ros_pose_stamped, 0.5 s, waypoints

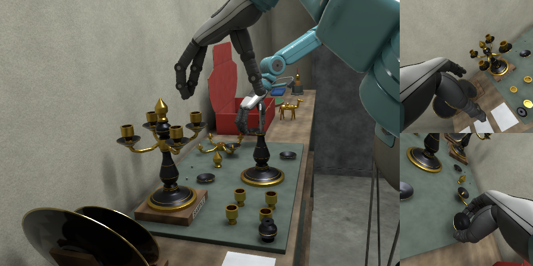R 485 -260 71, 0 0 -100, 65 76 0, 45, tips 15 15 124, 21 75 126, 4 74 125. L 418 298 312, 0 0 -100, -100 0 0, 96, tips 15 12 123, 21 -106 124, 4 -106 125. Camera 268 810 408, 34 -89 -30, -94 -33 -8
right_pose: {position: {x: 0.4851, y: -0.2600, z: 0.0709}, orientation: {x: -0.347, y: -0.938, z: -0.003, w: 0.000}}
right_gripper: {position: 0.0445}
right_thumb: {thumb_x: 0.0153, thumb_y: 0.0152, thumb_z: 0.1241}
right_index: {index_x: 0.0207, index_y: 0.0753, index_z: 0.1257}
right_middle: {middle_x: 0.0039, middle_y: 0.0741, middle_z: 0.1251}
left_pose: {position: {x: 0.4176, y: 0.2979, z: 0.3121}, orientation: {x: -0.707, y: 0.707, z: 0.000, w: 0.000}}
left_gripper: {position: 0.0960}
left_thumb: {thumb_x: 0.0152, thumb_y: 0.0120, thumb_z: 0.1231}
left_index: {index_x: 0.0212, index_y: -0.1057, index_z: 0.1242}
left_middle: {middle_x: 0.0041, middle_y: -0.1062, middle_z: 0.1253}

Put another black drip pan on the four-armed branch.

right_pose: {position: {x: 0.5367, y: -0.2594, z: 0.0938}, orientation: {x: -0.348, y: -0.938, z: -0.002, w: -0.001}}
right_gripper: {position: 0.0296}
right_thumb: {thumb_x: 0.0143, thumb_y: 0.0222, thumb_z: 0.1241}
right_index: {index_x: 0.0205, index_y: 0.0703, index_z: 0.1252}
right_middle: {middle_x: 0.0040, middle_y: 0.0726, middle_z: 0.1244}
left_pose: {position: {x: 0.4177, y: 0.2977, z: 0.3121}, orientation: {x: -0.707, y: 0.707, z: 0.000, w: 0.000}}
